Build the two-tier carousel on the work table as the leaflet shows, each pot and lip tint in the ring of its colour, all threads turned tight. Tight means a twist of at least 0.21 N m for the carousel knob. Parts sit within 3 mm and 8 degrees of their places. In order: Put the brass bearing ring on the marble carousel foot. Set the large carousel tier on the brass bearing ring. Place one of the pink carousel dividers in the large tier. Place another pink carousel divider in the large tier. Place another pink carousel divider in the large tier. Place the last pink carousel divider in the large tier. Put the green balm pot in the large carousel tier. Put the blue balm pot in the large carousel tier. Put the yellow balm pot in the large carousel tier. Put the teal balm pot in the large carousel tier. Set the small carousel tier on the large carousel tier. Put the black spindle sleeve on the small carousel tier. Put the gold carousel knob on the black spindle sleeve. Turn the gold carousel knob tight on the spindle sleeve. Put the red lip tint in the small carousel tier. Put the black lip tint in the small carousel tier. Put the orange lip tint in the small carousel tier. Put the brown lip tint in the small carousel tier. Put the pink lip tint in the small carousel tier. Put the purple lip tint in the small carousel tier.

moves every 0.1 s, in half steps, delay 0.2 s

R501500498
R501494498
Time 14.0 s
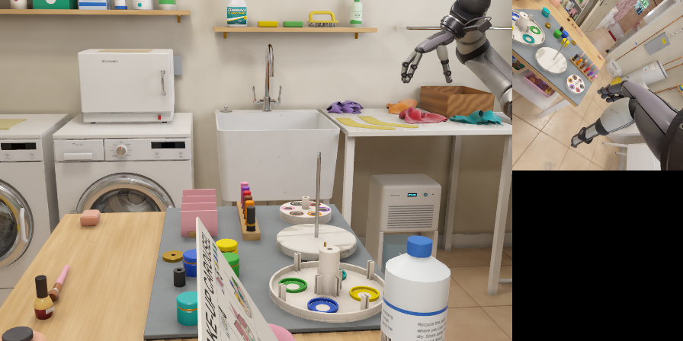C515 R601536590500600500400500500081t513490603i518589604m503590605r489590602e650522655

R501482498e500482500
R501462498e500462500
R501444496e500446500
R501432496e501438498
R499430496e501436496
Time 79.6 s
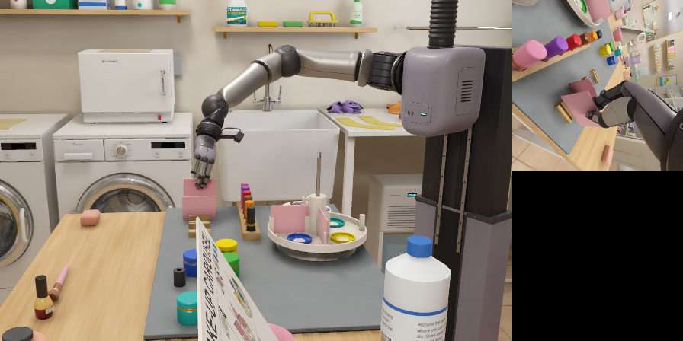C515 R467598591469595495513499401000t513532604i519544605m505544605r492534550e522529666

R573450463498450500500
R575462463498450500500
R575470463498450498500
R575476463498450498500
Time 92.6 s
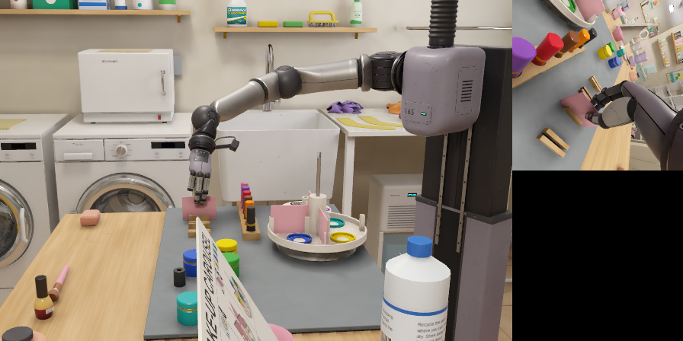C515 R466607578483599498509500400007t513530604i520550605m506549605r492534555e521545651

Rt500506500i500494500m500494500
Rt500506500i500494500
Rt500502499i500498499m500499499
Rt501507497i499498498m499498498r500500499
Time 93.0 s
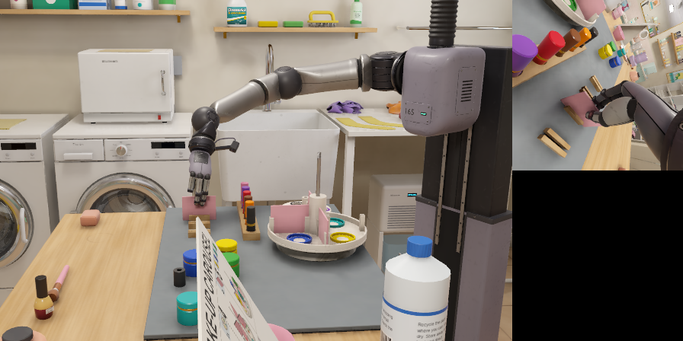C515 R466608578483598498509500400000t512532605i520545606m506545606r492534555e521545651

Rt501509496i499498498m499497497r500500497
Rt501509497i499496499m499495498
R504490499
R504482499r500500498
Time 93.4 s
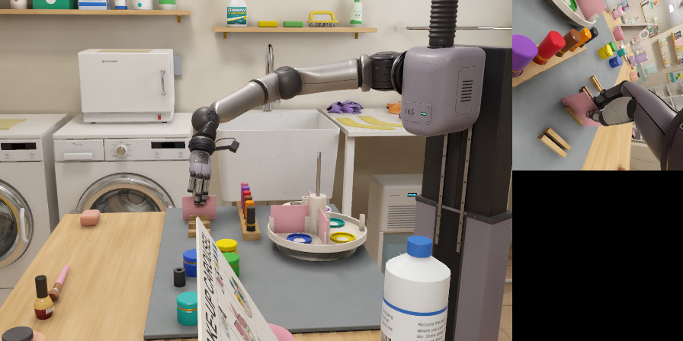C515 R466608578483599498509500400000t512534604i520546605m505546605r492534554e521545651

R502470498r500500498
R504460500e500486514
R514444502m500496498r500500498e501478528
R528430503
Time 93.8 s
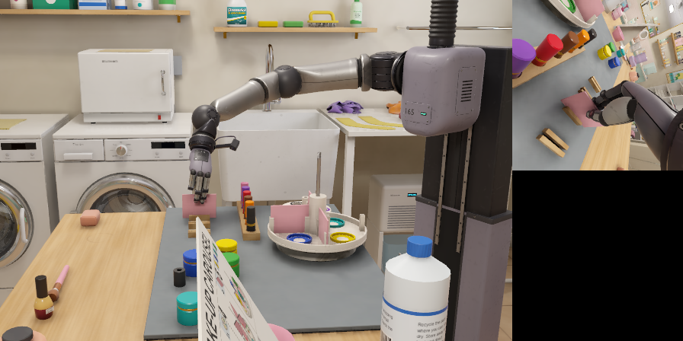C515 R466605578483598498509500400000t512533605i520545606m505545605r492534551e521544652

R552416504498500500500
R572408503r500501499
R591404501
R599406496
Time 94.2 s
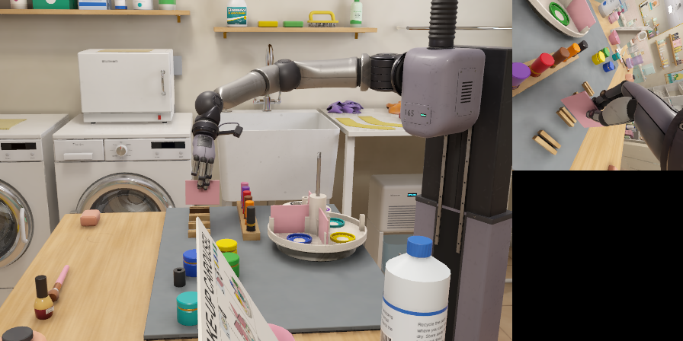C515 R471594578483598498509499400000t512533605i520545606m505545605r492534550e521537660

R606408493498500500500
R608412487e513462542
R611414481
R614418476
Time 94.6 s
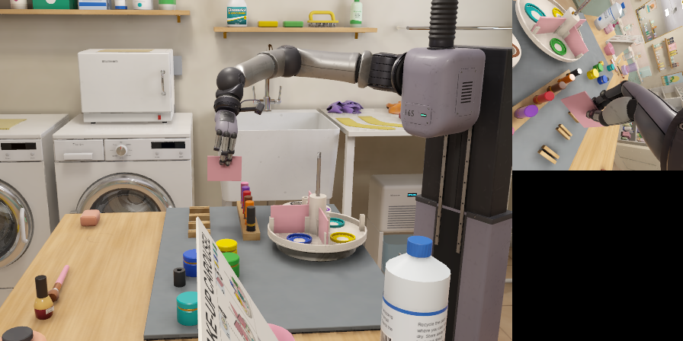C515 R488578577482598497509498400000t512533605i520545606m505545605r492535549e523529668

R615422470498498498500
R615428464
R614432458
R615438452498500500500e503458472
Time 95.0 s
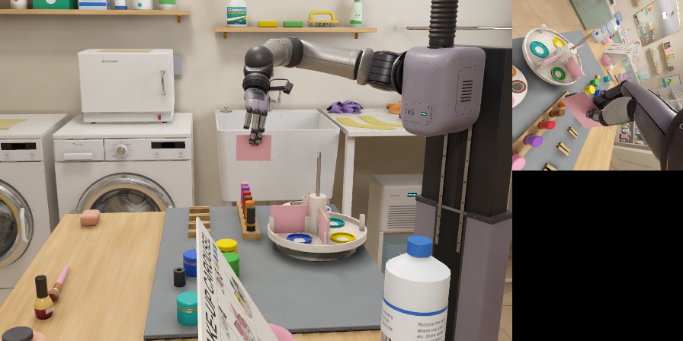C515 R504567574482598496509498400000t512533605i520545606m505545605r492535549e524523670

R615446446e501462458
R616454438496500500500
R613466429
R612482423
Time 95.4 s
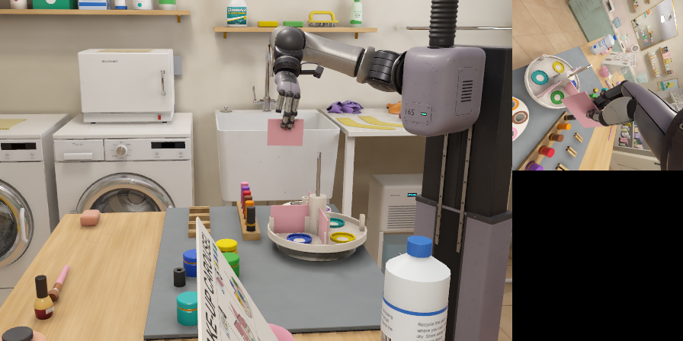C515 R521557566483598495509497400000t512533605i520545606m505545605r492535549e525516664

R607504416
R601526414498500500500e508478398
R587554418
R573578426
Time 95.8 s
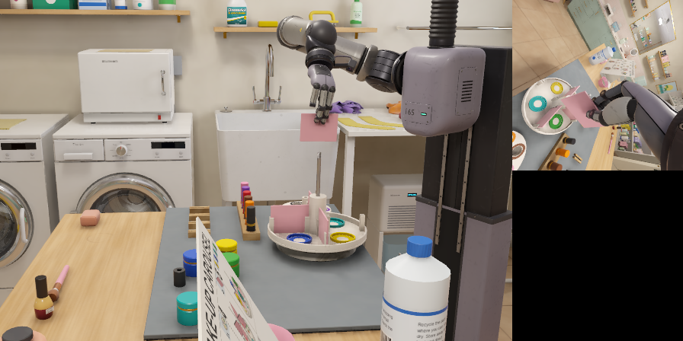C515 R539555554483598494509496401000t512533605i520545606m505545605r492535549e526509650

R554600440
R540616454496498500500e499546429
R526620469e495558445
R514614482e490562463
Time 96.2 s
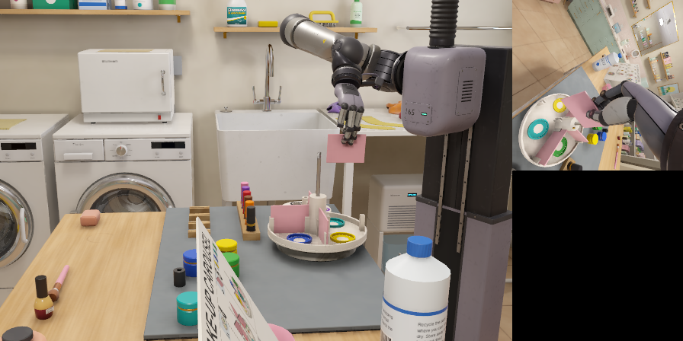C515 R549567542483598494509495401000t512533605i520545606m505545605r492535549e527512635

R499590492
R488564497
R486538498
hold
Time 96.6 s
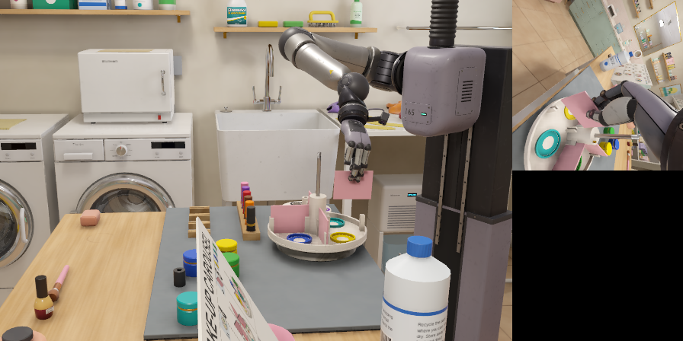C515 R551585539483598492510494401000t512533605i520545606m505545605r492535549e526521630

hold
hold
hold
hold
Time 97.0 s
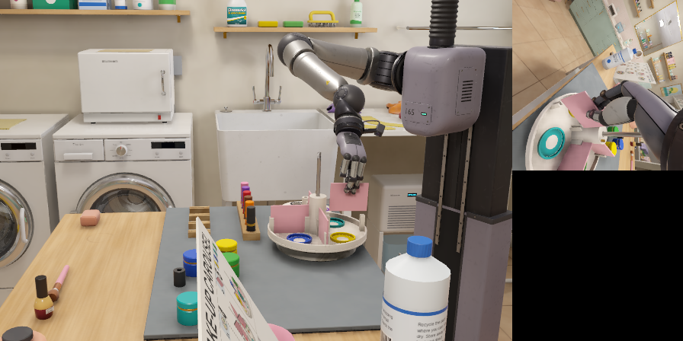C515 R549588539483598492510493401000t512533605i520545606m505545605r492535549e525522630

R498500500498498498500
R496502501496496498500
R496506501496496498500
R498510500
R502512500
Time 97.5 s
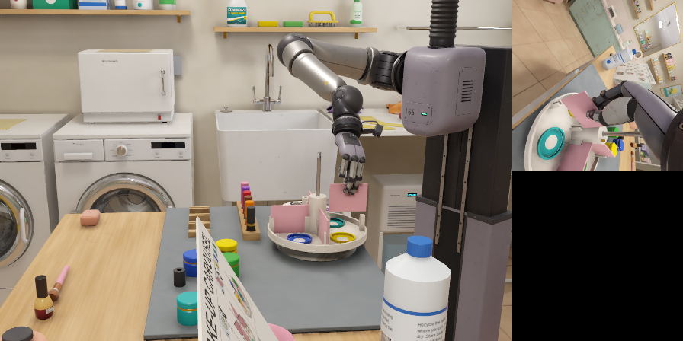C515 R549589539484598490511492401000t512533605i520545606m505545605r492535549e525523632

R502514498
R502514500
R502514500
R502514500
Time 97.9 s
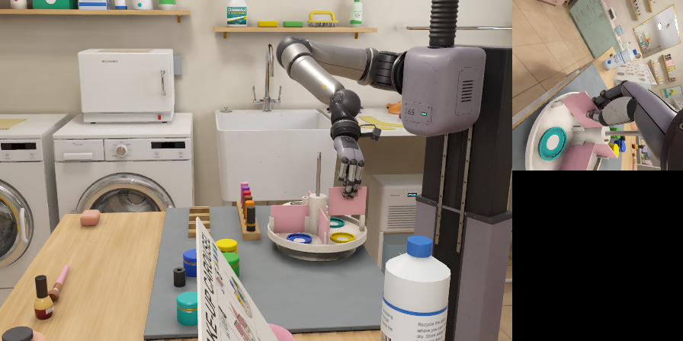C515 R548591539485598490512491401000t512533605i520545606m505545605r492535549e524524631

R502514500
R500514498
R500514498
R498514500
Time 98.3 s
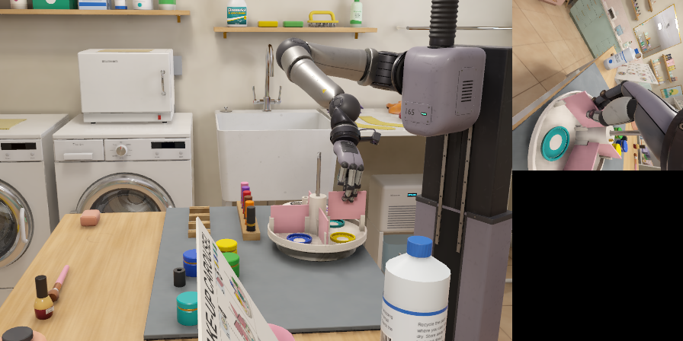C515 R548593539485598490512491401000t512533605i520545606m505545605r492535549e524526631

R498514500
R500514500
R500514500
R502516500
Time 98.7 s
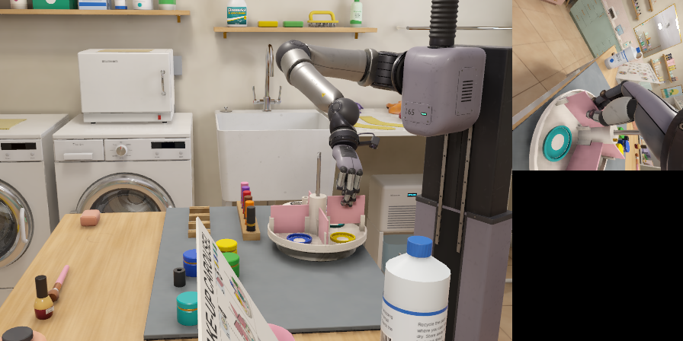C515 R548596539485598490512491401000t512533605i520545606m505545605r492535549e524527631

R502514500t500508498i499495498m500497499r500501499
R502514500
R502514500
hold
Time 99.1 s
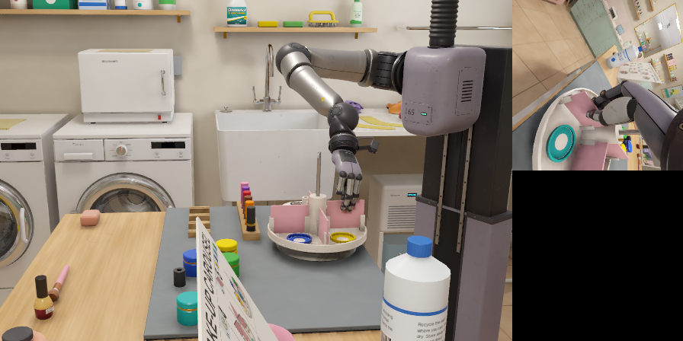C515 R548598539485598490512491401000t512533605i520545606m505545606r492536548e524529630

hold
hold
hold
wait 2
R500502500
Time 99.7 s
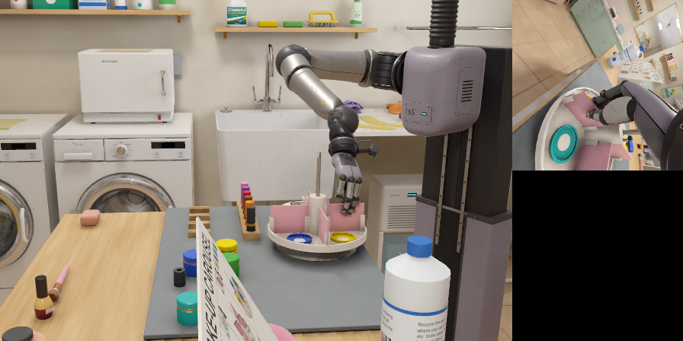C515 R548599539485598490512491401000t512533605i520545606m505545606r492536548e524530630

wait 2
Rt500505498i499498499m500498499
R500498498t500501500i500499500m500499500
Rt500498500i500501500m500501500
R500494498t500497500i500503500m500503500
R502482500t500496500i500504500m500504500
R502464502t500493500i500507500m500507500r500499501
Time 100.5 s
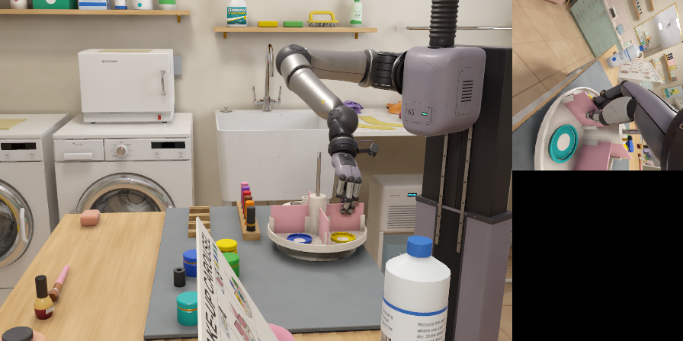C515 R548599539485598490512492401004t512531605i520547606m505547606r492536548e524530630

R500452514500502498500i500506500m500506500r500499504
R498448532500504498500t501498500i500502500m500502500r500499505
R490456561502506496500t501493499i500508499m500508499r500499505e488476569
R481466588503508494500t500485499i500515499m500515499r500499504
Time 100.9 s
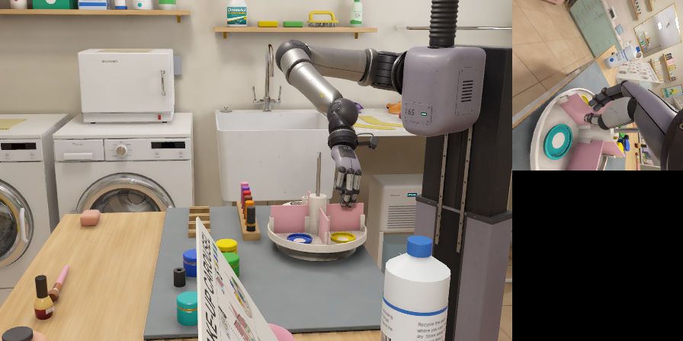C515 R547592542485598490510491401015t512526605i520552606m505553606r492535552e524525633

R468478611503512492500t500479500i500522500m500521500
R459486624503514492500t500483500m500516500
R450492627503514490500i500509500
R443496624503514490500
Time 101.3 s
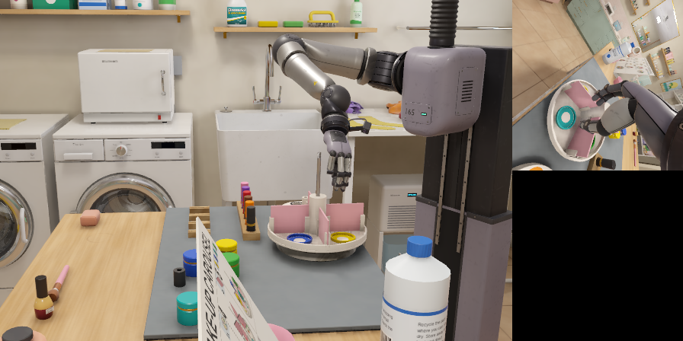C515 R543589556488599492505492400052t512508605i520572606m506572606r492534555e522523650

R433498619503516490500
R425500616503516490500e534524635
R418504611503516490500
R410506606503516490500
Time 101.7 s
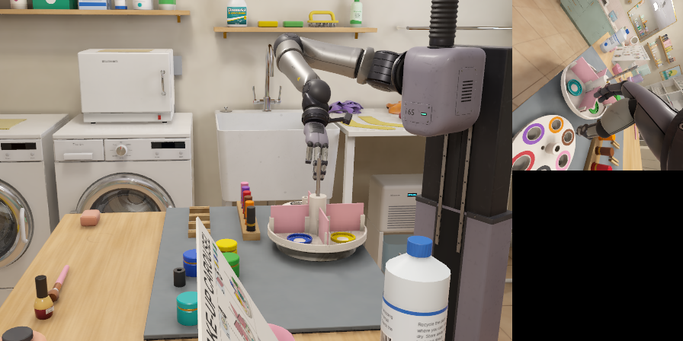C515 R532588576492600494496493400059t513504605i520575605m506575605r492534555e525524672

R403508599501516490500
R398508592501516490500
R391510585501516490500
R386510579501514490500
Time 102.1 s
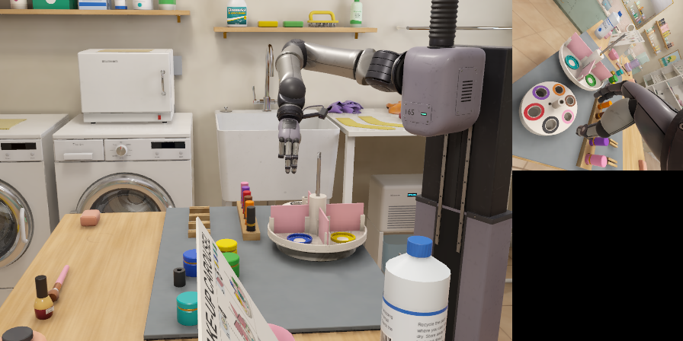C515 R515590594498600495486495401059t513504605i520575605m506575605r492534555e532529689

R387512567501514490500
R392512557501512492500
R412514542501510494500
R432512528502508496500
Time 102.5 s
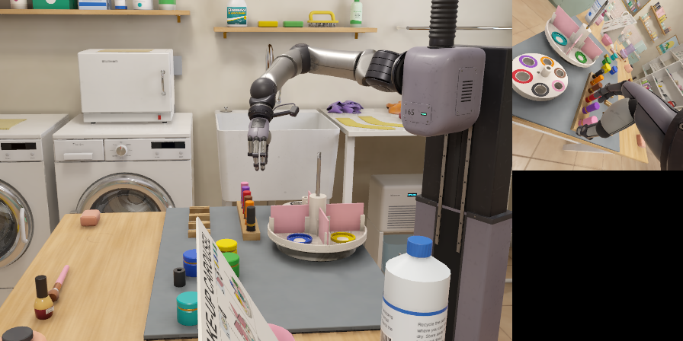C515 R498592605504600495478496402059t513504605i520575605m506575605r492534555e535532693

R460508515
hold
hold
hold
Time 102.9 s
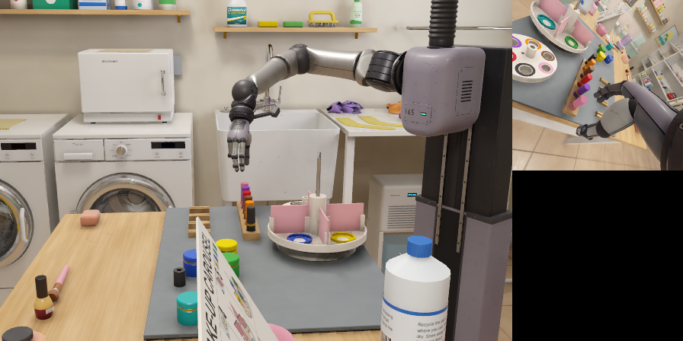C515 R491593608505600496476497403059t513504605i520575605m506575605r492534555e533532692

hold
hold
B501503499
B504508498
B506514498
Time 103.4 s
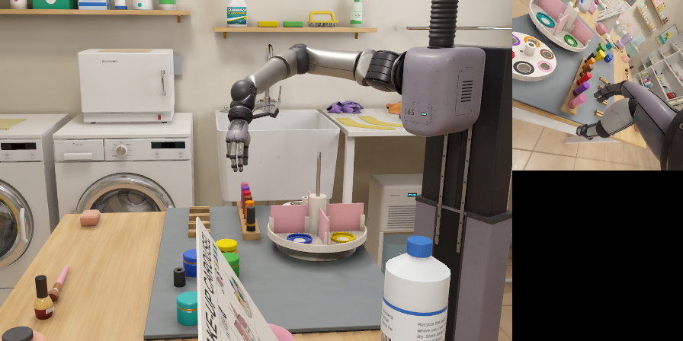C515 R491594608505600496476497403059t513504605i520575605m506575605r492534555e534532691

B509520497
B511526495
B514531494
B516536493
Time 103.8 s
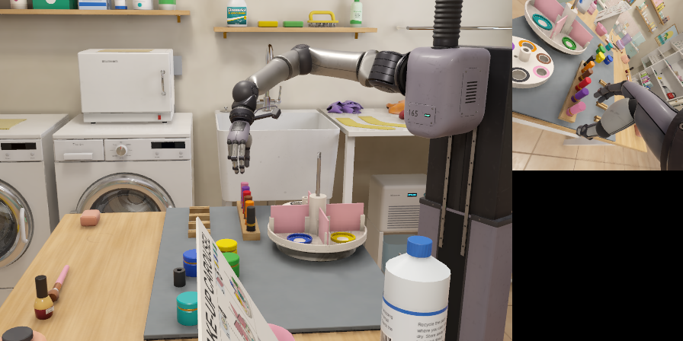C515 R493593601505600496475497403059t513504605i520575605m506575605r492534555e536532684

B518541492
B520545491
B522549491
B524553490
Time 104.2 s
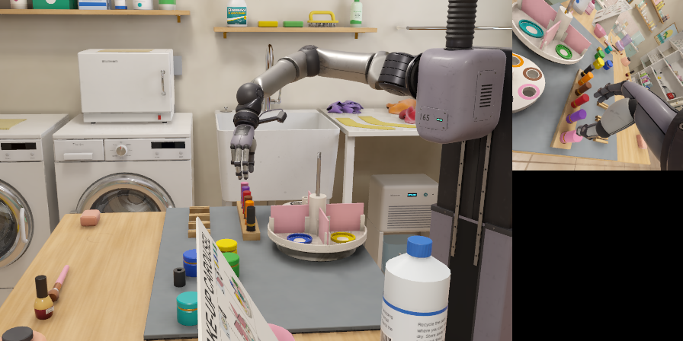C515 R496593586505600496472497404059t513504605i520575605m506575605r492534555e541532667

B525557489
B527560488
B528562488
B529564488
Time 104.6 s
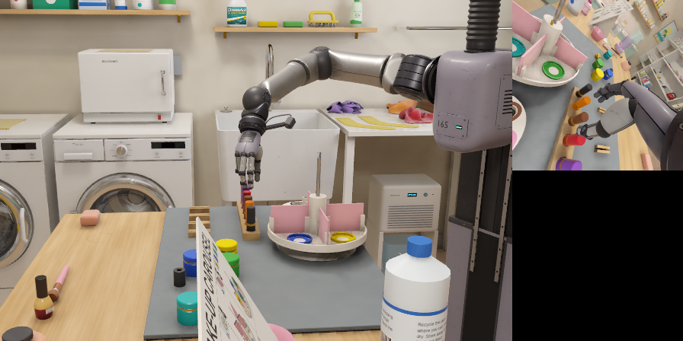C515 R499593564505600496469497405059t513504605i520575605m506575605r492534555e547532644

R500500498 B529566488
B530567487
B530568487
B530568487
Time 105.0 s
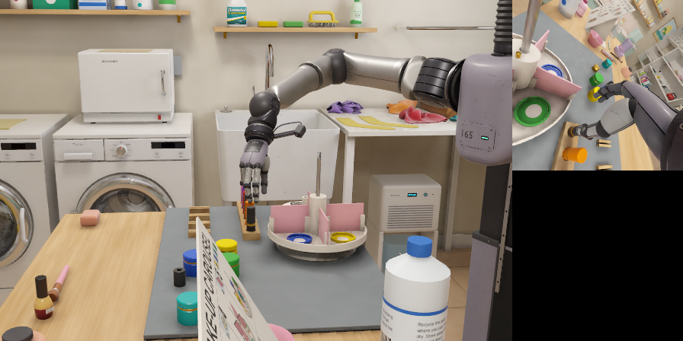C515 R502593538504600496466497406059t513504605i520575605m506575605r492534555e553532617

B530567487
B530566487
B529564487
B528562488
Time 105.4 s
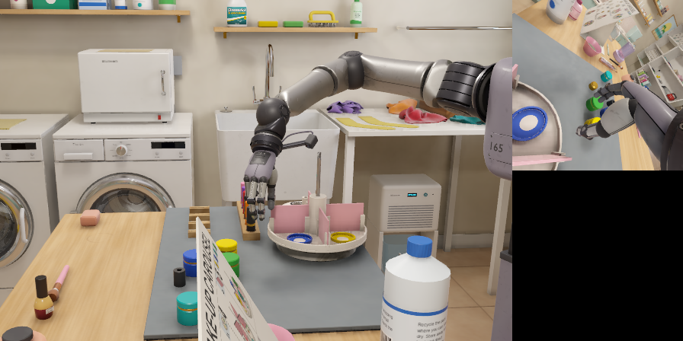C515 R505593512504600495462497407059t513504605i520575605m506575605r492534555e559532588

B527560489
B526558489
B524554489
B522550490
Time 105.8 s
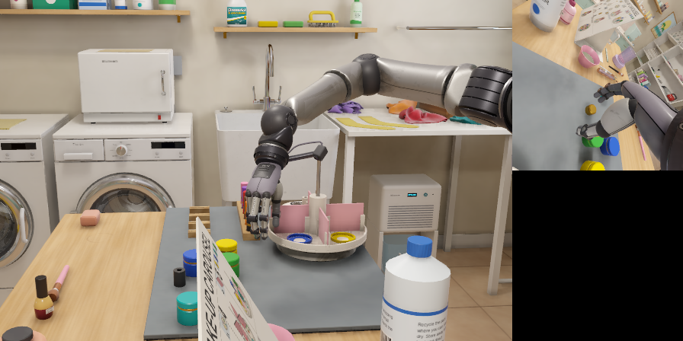C515 R506594485504600495459497409059t513504605i520575605m506575605r492534555e563532563

B521546491
B519542492
B516537493
B514532494
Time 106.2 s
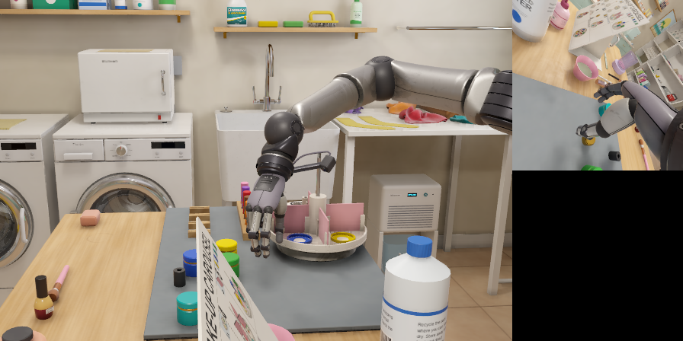C515 R506594470504600495456497410059t513504605i520575605m506575605r492534555e565532543

B512527495
B509521496
B506515497
B504510498
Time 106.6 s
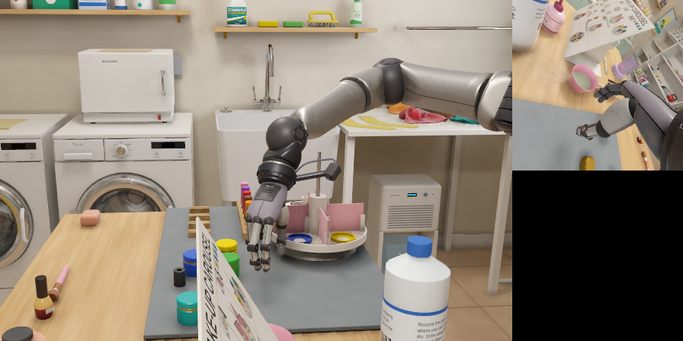C515 R506594459504600495455498411059t513504605i520575605m506575605r492534555e566532531

hold
hold
hold
hold
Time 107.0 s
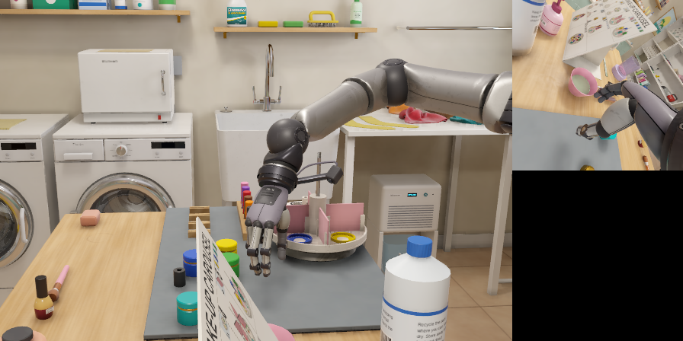C515 R506594457504600495455497411059t513504605i520575605m506575605r492534555e567532529

hold
hold
R495496513500502498500
R485494532500504498500
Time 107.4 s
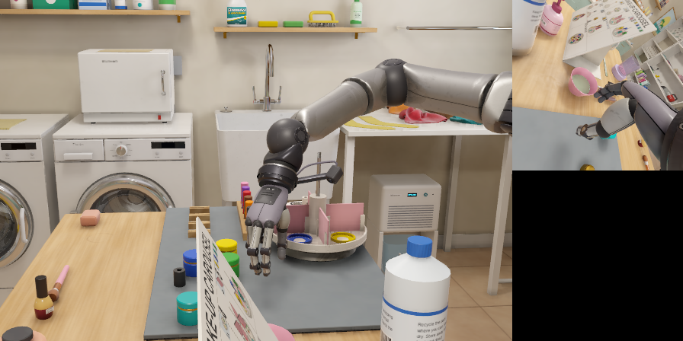C515 R507594457504600495455497411059t513504605i520575605m506575605r492534555e567532529

R472496561500508496500
R463500584497510494500
R453508607497514492500
R446514620497516490500
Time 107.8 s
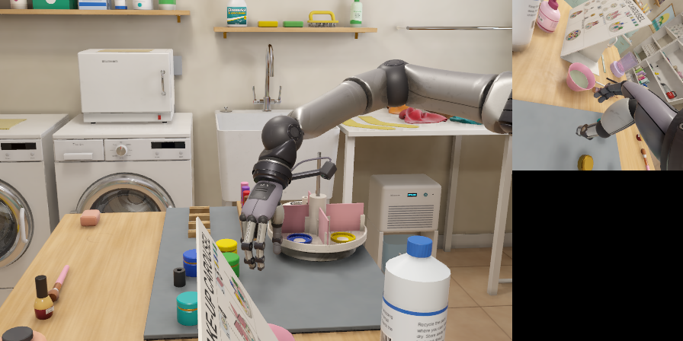C515 R503593465506600494452498412059t513504605i520575605m506575605r492534555e568533530

R441518627497516490500
R441522629497516490500
R446522620497516492500
R453524605497514494500
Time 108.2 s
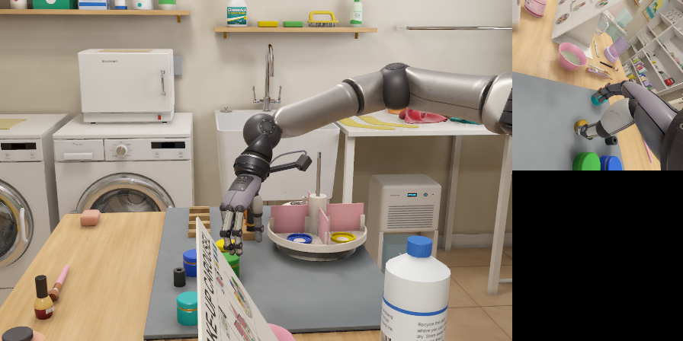C515 R493597487511599491443499418059t513504605i520575605m506575605r492534555e568534530

R466528578500510496500
R477532551500506498500
R489524525
R495514511
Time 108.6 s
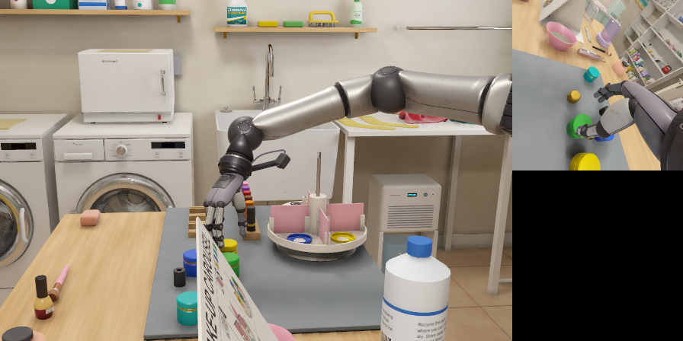C515 R487601499513599489439500421059t513504605i520575605m506575605r492534555e564536527

hold
hold
hold
hold
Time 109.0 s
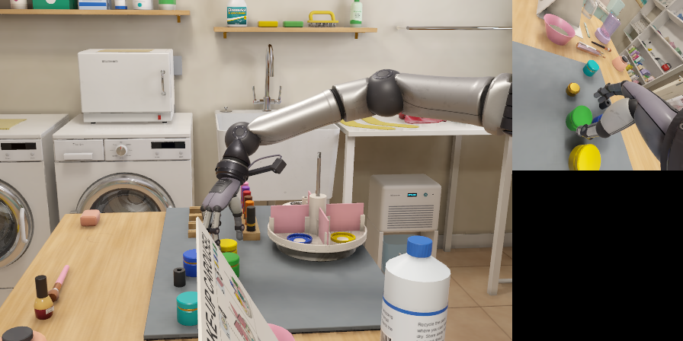C515 R487603500513599489439500421059t513504605i520575605m506575605r492534555e563536526

hold
hold
R504496498
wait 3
R502512498
R504526500500502498500i500499500
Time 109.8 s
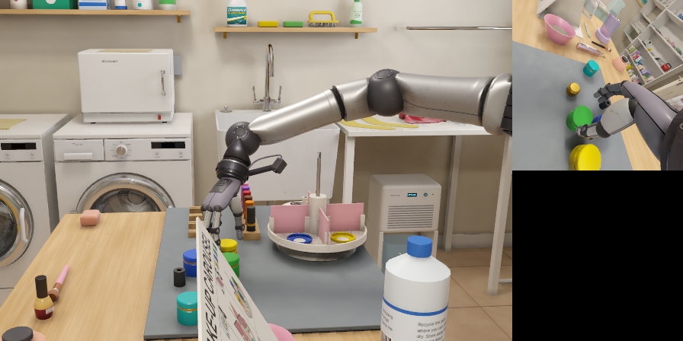C515 R487602500513599489439500421059t513504605i520575605m506575605r492534555e564536526

R504538500t500505500i500497500m500498500
R502542500t500503500i500496500m500497500
R502538500t500504500i500495500m500495500
R502532498t500501500i500498500m500499500
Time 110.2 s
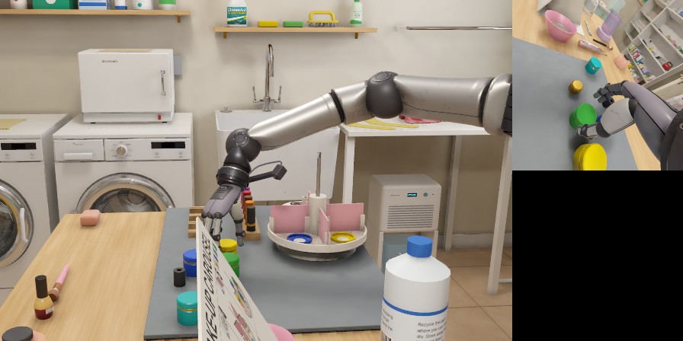C515 R487608500514598489438500421053t513507605i520572605m506573605r492534555e562538525

Rt500506500i500497500m500497500r500500499
Rt500501500i500499500m500499500r500500501
Rt500505500i500497500m500497500r500500499
Rt500502500i500497500m500497500r500500501
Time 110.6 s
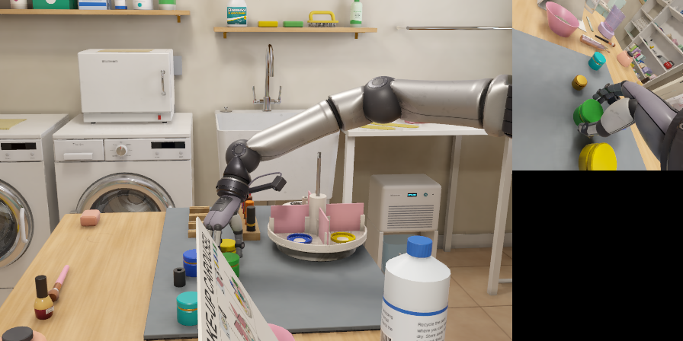C515 R487612500514598489438500421045t513511605i520568605m505569605r492534555e561540524

Rt500504500i500495500m500495500
Rt500504500i500495500m500495500
Ri500495500m500495500
Rt500501500i500499500m500499500
Rt500505499i500498499m500498499r500500499
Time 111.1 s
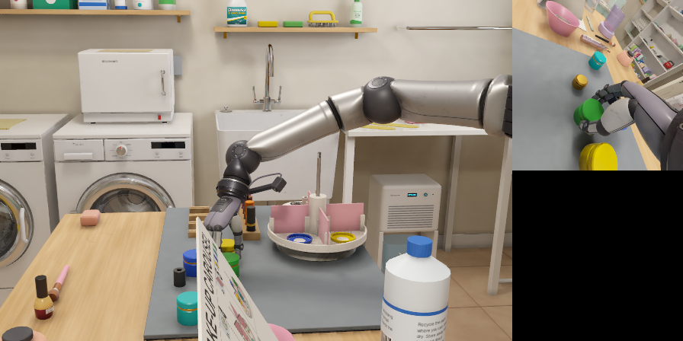C515 R487612500514598489438500421040t513512605i520564605m505565606r492534556e561540524

Rt500510499i499496500m500497499r500500497
Rt501513498i499495499m500495498
R502496500m500495499
R502484500t501512498i499493499m500493499r500500498
